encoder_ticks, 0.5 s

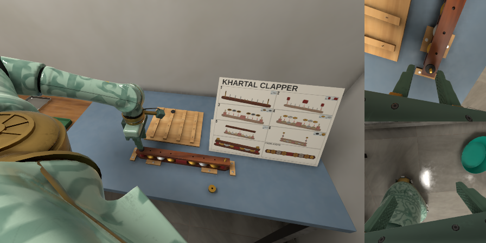R joints 34 -5 116 115 115 120 63, 47 -493 764, -1 0 -100, -72 -69 1, 110. L joints 81 94 -104 126 94 -78 6, 288 429 906, 1 1 -100, -78 -62 -1, 40. Torso joints 364. Base. Head 43 46. Camera 114 55 1403, 51 48 -72, 68 -73 0
2434,1994,3373,3362,3361,3412,2768,110,2967,3123,866,3486,3120,1155,2119,40,364,0,0,2048,2538,2568

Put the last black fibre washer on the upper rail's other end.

2434,1993,3373,3362,3361,3413,2768,110,2976,3022,908,3324,3205,1129,2300,40,364,0,0,2048,2537,2568
